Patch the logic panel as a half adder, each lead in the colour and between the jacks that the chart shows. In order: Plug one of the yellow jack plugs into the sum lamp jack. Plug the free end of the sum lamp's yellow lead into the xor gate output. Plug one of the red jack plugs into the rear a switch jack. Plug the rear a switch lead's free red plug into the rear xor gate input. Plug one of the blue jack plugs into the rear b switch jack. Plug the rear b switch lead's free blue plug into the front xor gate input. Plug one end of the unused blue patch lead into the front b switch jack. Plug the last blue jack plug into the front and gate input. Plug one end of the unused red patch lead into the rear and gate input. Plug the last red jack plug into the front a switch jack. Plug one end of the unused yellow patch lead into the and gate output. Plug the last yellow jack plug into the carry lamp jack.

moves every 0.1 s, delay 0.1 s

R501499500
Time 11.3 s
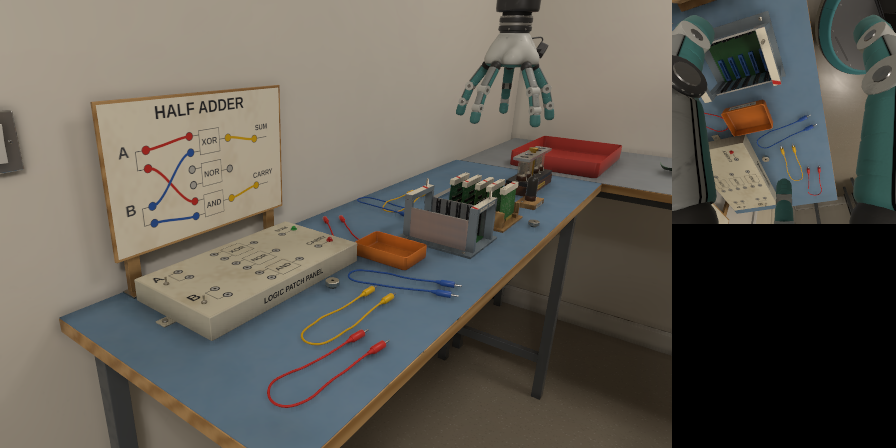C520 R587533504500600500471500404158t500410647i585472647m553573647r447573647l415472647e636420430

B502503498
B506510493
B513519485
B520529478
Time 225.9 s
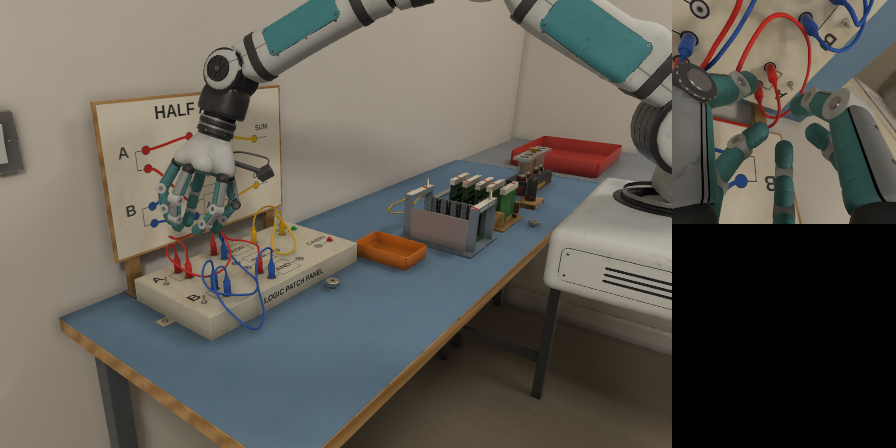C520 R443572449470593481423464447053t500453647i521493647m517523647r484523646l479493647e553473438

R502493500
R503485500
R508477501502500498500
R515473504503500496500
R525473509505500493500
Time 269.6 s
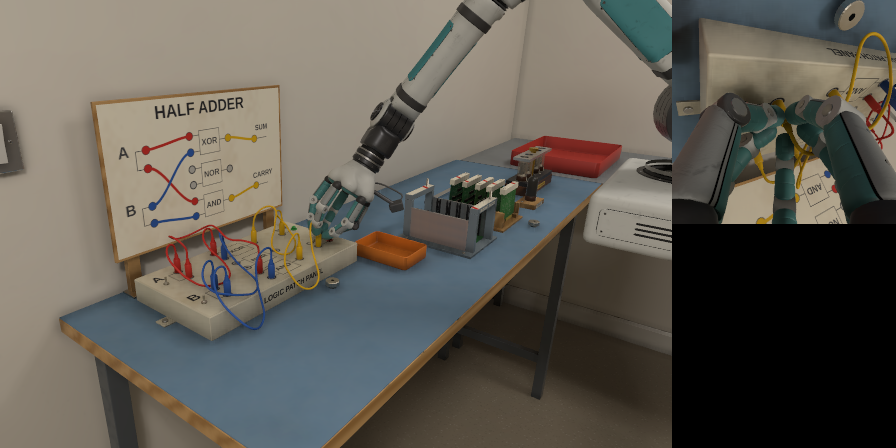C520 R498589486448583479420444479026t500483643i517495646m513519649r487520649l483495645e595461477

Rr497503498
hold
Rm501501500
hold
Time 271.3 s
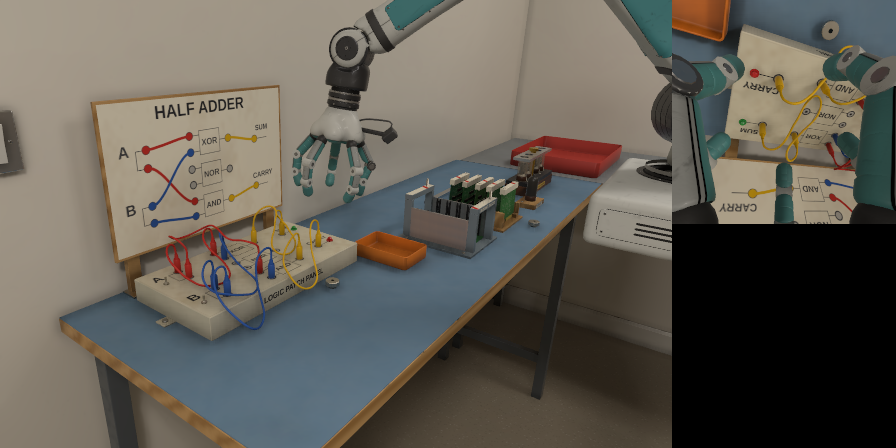C520 R503562484492600497404491472114t500435646i561480647m538553647r462552647l438480647e599455468

R539467487504500491500t500488500i512497500m507510500r493510500l489496500
R544470485t500489500i512497500m507509500r493510500l488496500
R542475486t500488500i511497500m507509500r493509500l488497500
R535480489t500488500i511496500m507509500r493509500l489497500
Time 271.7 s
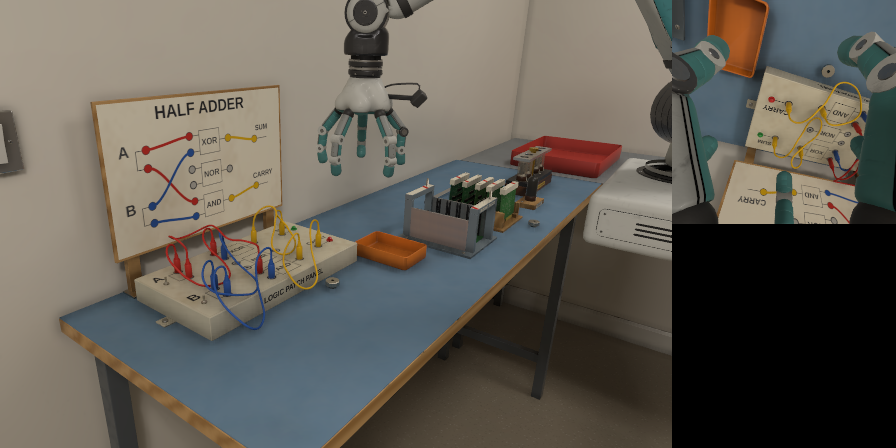C520 R520549478499600501404499472143t500420646i576476647m547564647r454564647l424475647e613446463

R524486492t500493501i510496500m506509500r494508500l490497500
R515491495t500494500
R508495497i503499500r498503500l497499500
R504498499
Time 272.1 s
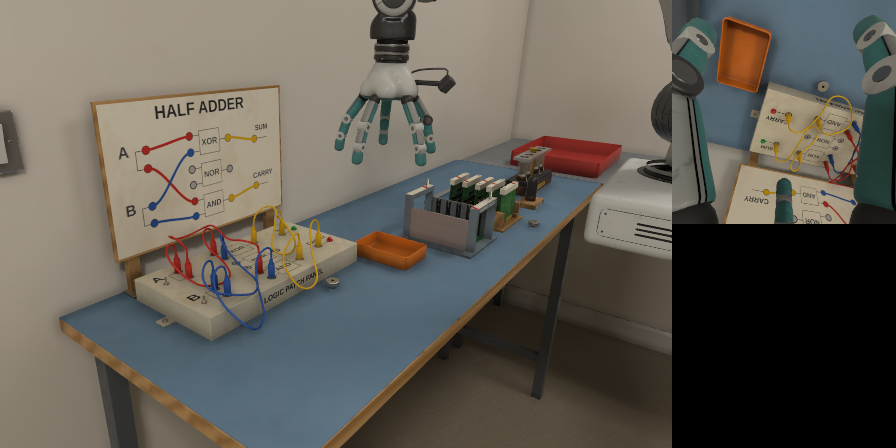C520 R527545476500600500404500472158t500410647i586472647m553573647r447573647l414472647e620443462

hold
hold
hold
hold
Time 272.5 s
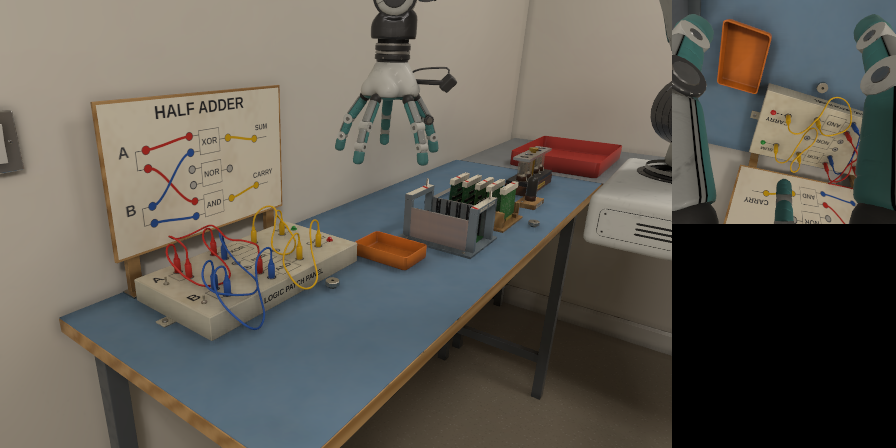C520 R527545476500600500404500472158t500410646i586472647m553573647r447573647l414472647e620443462

hold
hold
hold
hold
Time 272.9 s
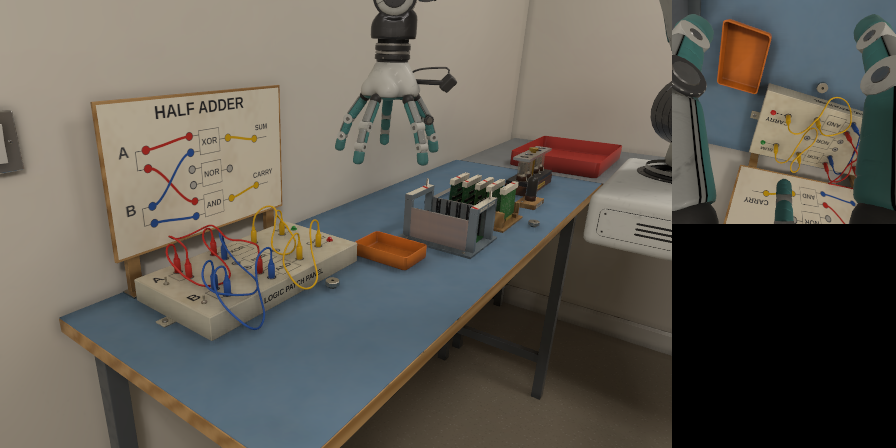C520 R527545476500600500404500472158t500410646i586472647m553573647r447573647l414472647e620443462

done
